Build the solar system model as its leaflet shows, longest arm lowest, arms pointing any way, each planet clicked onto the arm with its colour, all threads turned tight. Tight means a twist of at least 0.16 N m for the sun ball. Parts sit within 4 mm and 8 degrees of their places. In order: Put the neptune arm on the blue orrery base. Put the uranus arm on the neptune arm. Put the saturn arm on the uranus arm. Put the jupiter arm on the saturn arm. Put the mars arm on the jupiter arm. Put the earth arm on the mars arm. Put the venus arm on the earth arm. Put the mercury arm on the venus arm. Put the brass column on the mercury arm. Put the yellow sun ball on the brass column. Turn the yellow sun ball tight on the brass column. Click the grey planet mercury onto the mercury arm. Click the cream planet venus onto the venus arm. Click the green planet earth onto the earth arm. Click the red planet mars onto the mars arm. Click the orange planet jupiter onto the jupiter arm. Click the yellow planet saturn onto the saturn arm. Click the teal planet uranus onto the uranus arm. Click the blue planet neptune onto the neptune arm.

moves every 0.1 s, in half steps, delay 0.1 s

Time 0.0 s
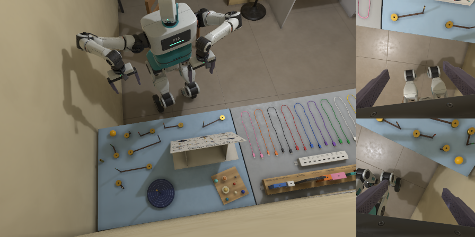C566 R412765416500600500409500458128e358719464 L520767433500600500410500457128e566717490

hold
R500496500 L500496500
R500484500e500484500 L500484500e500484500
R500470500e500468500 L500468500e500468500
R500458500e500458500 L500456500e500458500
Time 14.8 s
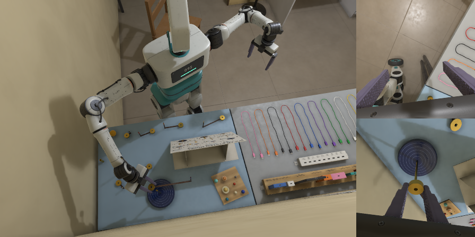C566 R451793277535592482546500589035e398697349 L611774462500600500568500426128e593739527

R532508482
R532512484
R522514489
R511514495
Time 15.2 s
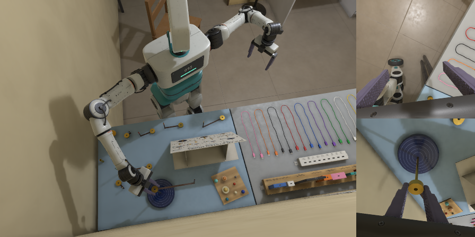C566 R456796274534592483546499589035e404698344 L611774462500600500568500426128e593739527

R502514498
hold
R500502500
hold
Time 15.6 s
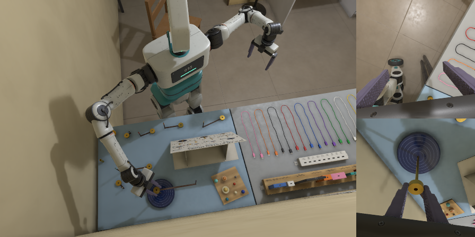C566 R457798273535592482546500589035e404699344 L611774462500600500568500426128e593739527

hold
R500530500
R500564500
R498584500
R498588500
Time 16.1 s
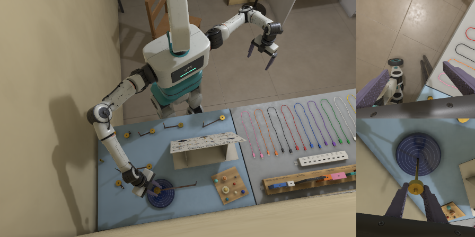C566 R457808273535592483546499589035e406705340 L611774462500600500568500426128e593739527

R500590500
R500588500e523550477
R500572502e543528475
R500544500e561498479
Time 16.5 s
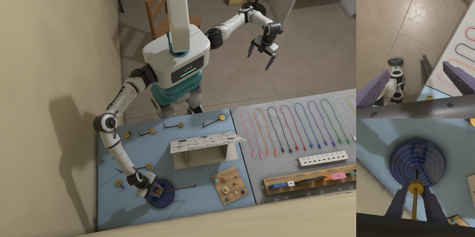C566 R457827273535592483546499589035e412715335 L611774462500600500568500426128e593739527

Re546488488
R498500498
hold
hold
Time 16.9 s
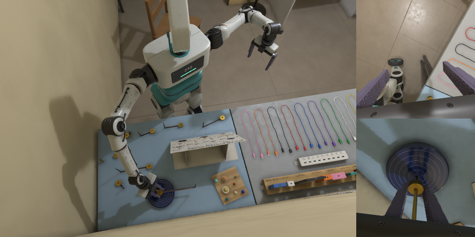C566 R457831273535592483546500589035e418714334 L611774462500600500568500426128e593739527

hold
R500502500 L500504500
R500514500e502512500 L500514500e500512500
R500530500e502528500 L500528500e500530500
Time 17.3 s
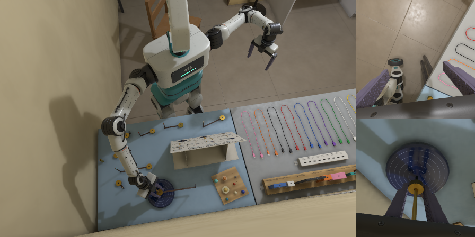C566 R457832273535592482546500589035e418715333 L611775462500600500568500427128e593740527

R500538500e500536500 L500536500e500538500
R500532500e498532502 L500532500e500534500
R500518500e498520502 L500520500e502522498
hold
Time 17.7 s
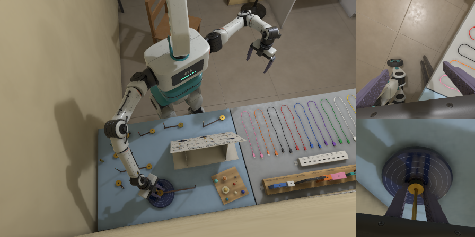C566 R457839273535592482546500589035e418722333 L611782462500600500568500426128e593747527

hold
hold
hold
R500502500500500500517
hold
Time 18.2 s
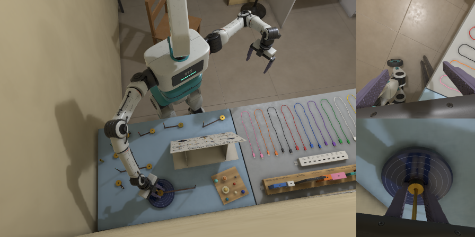C566 R457839273535592482546500589035e418722333 L611782462500600500568500426128e593747527

hold
hold
R500500500
hold
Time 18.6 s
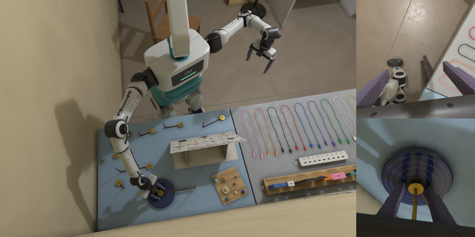C566 R457839273535592482546500589052e418722333 L611782462500600500568500426128e593747527

R498496502
R489474507
R478452517500500500503
R466458550
R455480583
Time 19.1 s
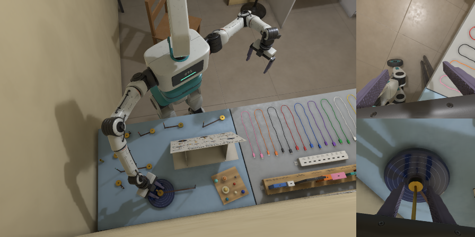C566 R454832276535592482546500589052e412713338 L611782462500600500568500426128e593747527

R453498599500498500500
R455506603
R455510603
R457510599500498502500
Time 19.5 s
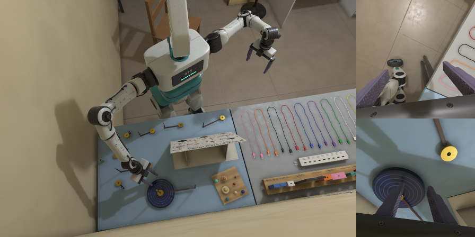C566 R443832298535592482546500589055e398706348 L611782462500600500568500426128e593747527

R466508582
R474506559502498500500
R486504533
hold
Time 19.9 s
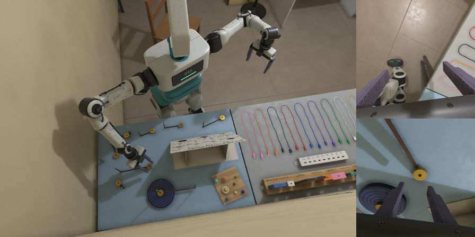C566 R437833314535592482545501589055e391705354 L611782462500600500568500426128e593747527

hold
hold
hold
hold
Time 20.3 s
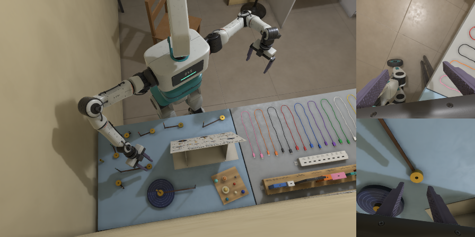C566 R437833315535592482544500590055e392704354 L611782462500600500568500426128e593747527

Re491506505
hold
Re485508508
Re483510510
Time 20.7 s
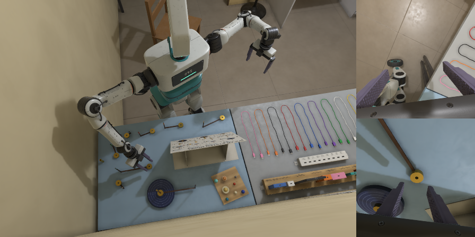C566 R437833315535592482544500590055e390706355 L611782462500600500568500426128e593747527

Re483512510
Re483512510
Re483512510
Re480516512
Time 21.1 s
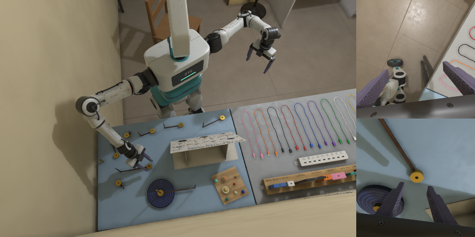C566 R437833315535592482544500590055e386708357 L611782462500600500568500426128e593747527

Re476520515
Re474522517
Re471526519
Re471530521
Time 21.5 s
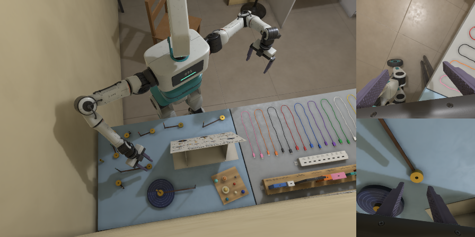C566 R437833315535592482544500590055e380713361 L611782462500600500568500426128e593747527

Re473530521
Re475530519
Re475530521
Re480530518
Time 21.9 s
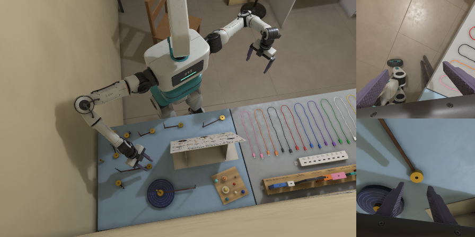C566 R437833315535592482544500590055e374720366 L611782462500600500568500426128e593747527

Re482526518
Re486524514
Re488524513
Re488522513
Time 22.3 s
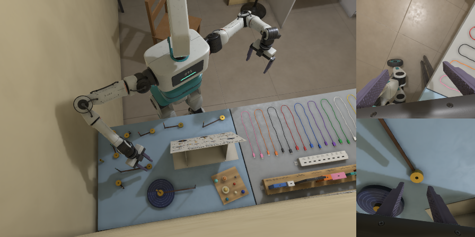C566 R437833315535592482544500590055e371726369 L611782462500600500568500426128e593747527

Re491522511
Re491522511
Re493520509
Re493516509
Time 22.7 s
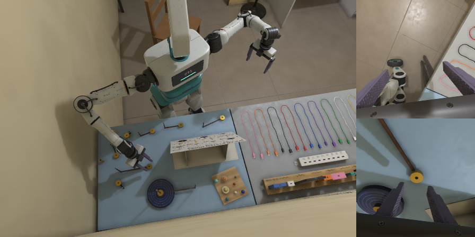C566 R437833315535592482545500590055e369731372 L611782462500600500568500426128e593747527

hold
hold
hold
R500528500
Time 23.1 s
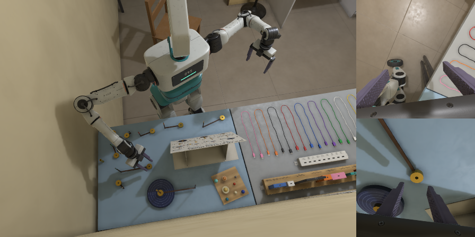C566 R437833315535592482545500590055e368732372 L611782462500600500568500426128e593747527

R500554500
R498554500
R498538500
R500518502
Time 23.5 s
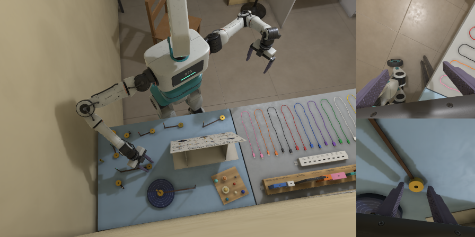C566 R436844315535592483544500590055e370735368 L611782462500600500568500426128e593747527

R500504500
hold
R500500500500500500460
R500500500500500500460
R500500500500500500460
hold
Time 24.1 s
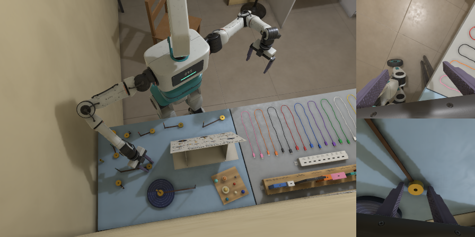C566 R436844315535592482544500590055e371736368 L611782462500600500568500426128e593747527

hold
R500500500500500500462
hold
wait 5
R500470498500502500500
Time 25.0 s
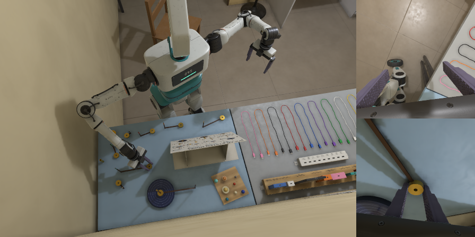C566 R436844315535592482544500590035e371736368 L611782462500600500568500426128e593747527

R503438492500506500500
R516420470500516500500
R529414445500526500500
R535414430500532500500
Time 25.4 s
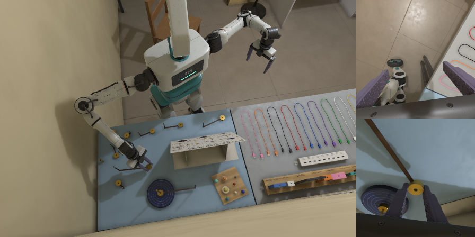C566 R440828308532592478555500584035e369733370 L611782462500600500568500426128e593747527

R535416426500534500500
R535418426500532500500
R535418428500532500500
R535418428498532500500
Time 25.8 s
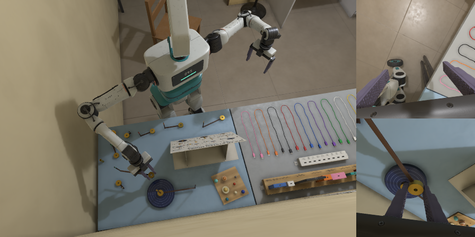C566 R447810292526592472574500567035e375739361 L611782462500600500568500426128e593747527

R535416428498532500500
R535416428498532500500
R532426434498532500500e562510441
R522472454498528500500e545500459
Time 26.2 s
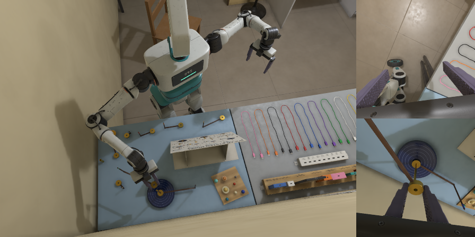C566 R455792276518592466589500547035e387743348 L611782462500600500568500426128e593747527

R509516475498522500500
R501522490498512500500
R500508498500504500500
hold
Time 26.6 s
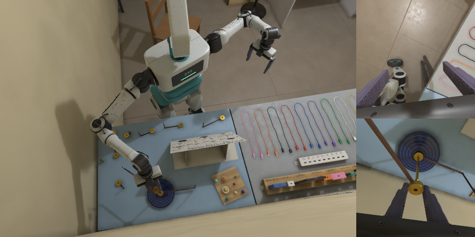C566 R456795273514592464593500537035e390744346 L611782462500600500568500426128e593747527

hold
R502508502
R502514502
R500516502
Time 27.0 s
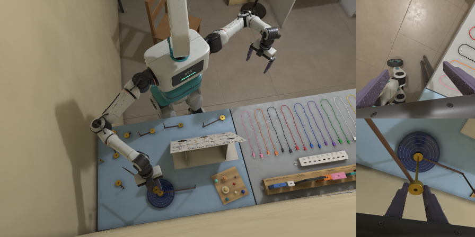C566 R456796273514592464593500537035e390744346 L611782462500600500568500426128e593747527

R500514502
R500510500
hold
hold
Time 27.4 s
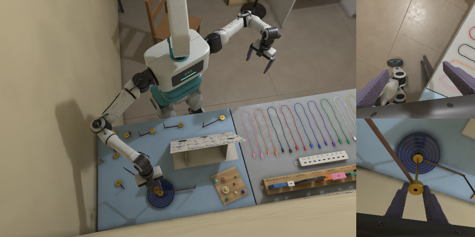C566 R456798273514592464593500537035e390744346 L611782462500600500568500426128e593747527

hold
R500526500
R500556500
R500576500
R500584500
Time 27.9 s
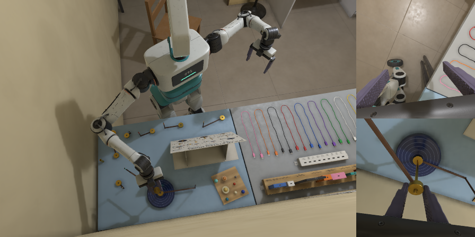C566 R456807273514592464593500537035e390747346 L611782462500600500568500426128e593747527

R500586502
R500584500
R500578500
R500568500
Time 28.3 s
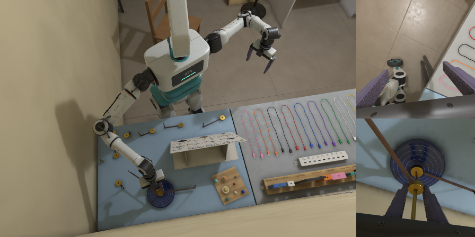C566 R456826273514592464593500537035e391752346 L611782462500600500568500426128e593747527

R500550502
R500532502500500500517
R500514500
R500504500
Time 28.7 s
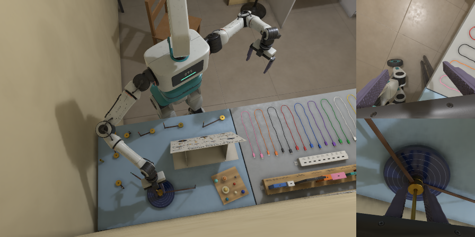C566 R456836273514592464593500537036e392754346 L611782462500600500568500426128e593747527

hold
hold
hold
R500464500
R500426500500498500500
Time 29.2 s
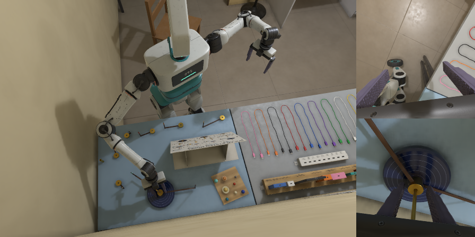C566 R456835273514592464593500537052e392753346 L611782462500600500568500426128e593747527

R500398500500492500503
R502382500500488500500
R502374502500488500500
R502376502502488500500
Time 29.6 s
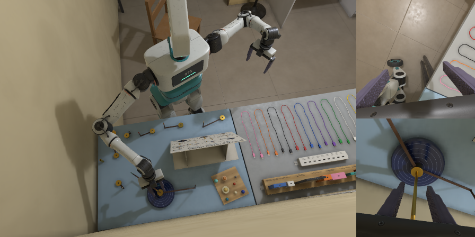C566 R457811273517592464590500543055e389747347 L611782462500600500568500426128e593747527

R502376500502486500500e505470493
R504376502500486500500
R514380518500486500500
R530392536502484500500
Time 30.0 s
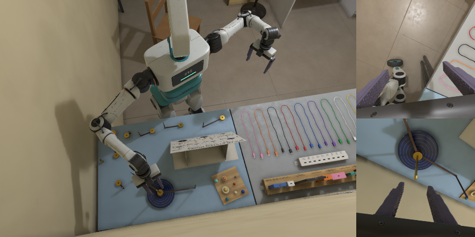C566 R457783274521592466586500552055e390741345 L611782462500600500568500426128e593747527

R553420559500482502500
R568452581500484502500
R577480592500486500500
R581498597502486498500
